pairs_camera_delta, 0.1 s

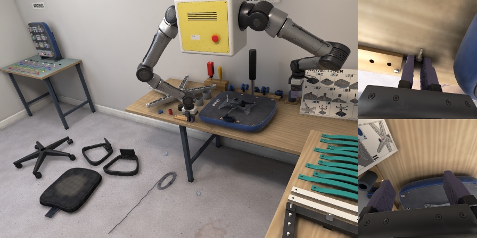R 710 -161 1634, 13 85 52, -54 50 -68, 90. L 87 6 1865, 17 81 56, 85 16 -49, 16. Base. Camera 1640, -14 -84 -52

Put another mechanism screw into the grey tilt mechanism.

R: position x=+0 y=+0 z=+0 | L: position x=+0 y=+1 z=+0 rotation rx=+0.1 ry=+0.1 rz=-0.1 grip=-6 | base forward=+0 left=+0 turn_left=+0.0
